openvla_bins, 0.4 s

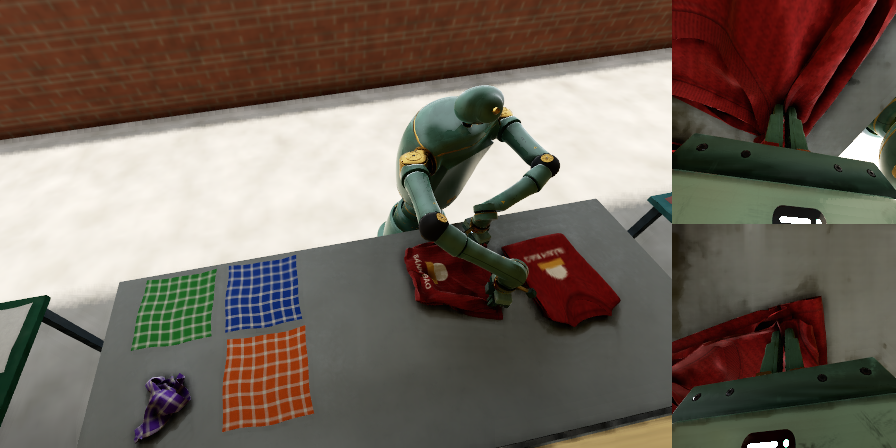R 564 284 1193, 3 63 78, -17 77 -61, 6. L 549 87 1347, 4 62 79, -33 -73 59, 5. Base. Camera 1955, -4 -62 -78

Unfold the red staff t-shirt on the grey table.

119 109 100 128 124 121 16 119 108 101 128 133 135 16 128 128 128
